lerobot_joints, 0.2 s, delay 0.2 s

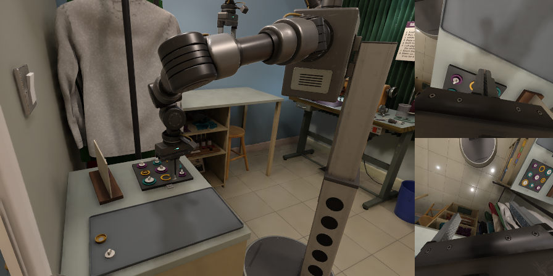R joints 153 -4 -135 100 -27 54 -160, 456 -24 488, 0 0 -100, 0 100 0, 110. L joints 72 69 -101 109 -65 -15 106, 383 462 70, 0 0 -100, 36 93 -1, 4. Torso joints 897. Base. Camera -74 1021 504, 47 -80 -38, -85 -52 3
{"right_j1.pos": 153.3, "right_j2.pos": -4.4, "right_j3.pos": -135.3, "right_j4.pos": 100.2, "right_j5.pos": -27.2, "right_j6.pos": 54.2, "right_j7.pos": -160.1, "right_grip.pos": 100, "left_j1.pos": 71.9, "left_j2.pos": 68.9, "left_j3.pos": -101.0, "left_j4.pos": 108.9, "left_j5.pos": -65.2, "left_j6.pos": -14.6, "left_j7.pos": 106.1, "left_grip.pos": 3, "t1.pos": 897.1, "forward.pos": 0.0, "left.pos": 0.0, "turn_left.pos": 0.0}

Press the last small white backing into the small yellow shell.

{"right_j1.pos": 153.1, "right_j2.pos": -4.4, "right_j3.pos": -135.4, "right_j4.pos": 100.3, "right_j5.pos": -27.2, "right_j6.pos": 54.0, "right_j7.pos": -160.0, "right_grip.pos": 100, "left_j1.pos": 74.8, "left_j2.pos": 56.3, "left_j3.pos": -99.7, "left_j4.pos": 89.2, "left_j5.pos": -67.5, "left_j6.pos": -8.1, "left_j7.pos": 106.4, "left_grip.pos": 0, "t1.pos": 898.3, "forward.pos": 0.0, "left.pos": 0.0, "turn_left.pos": 0.0}
